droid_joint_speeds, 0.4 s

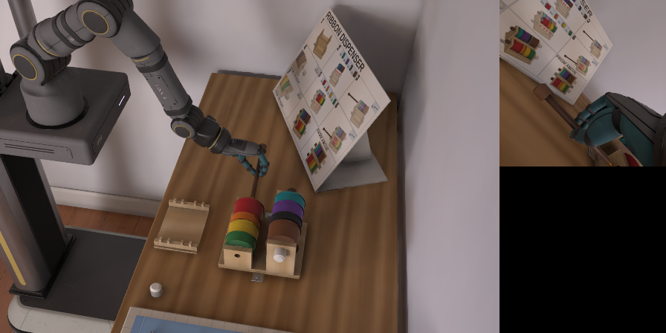R joints 15 45 11 117 -3 -37 -8, 562 -16 41, 34 0 -94, 94 -1 34, 6, tips 12 28 105, 18 46 106, 3 47 106. Torso joints 575. Base. Camera 721 -986 1024, -13 70 -70, 98 18 0

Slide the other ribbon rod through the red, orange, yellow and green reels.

[-0.06, -0.01, -0.05, 0.01, 0.10, -0.01, -0.08, 1.00, 0.000, 0.000, 0.000, 0.000, 0.000, 0.000, 0.000, 0.000, 0.000, 0.000, 0.000, 0.000, 0.000]
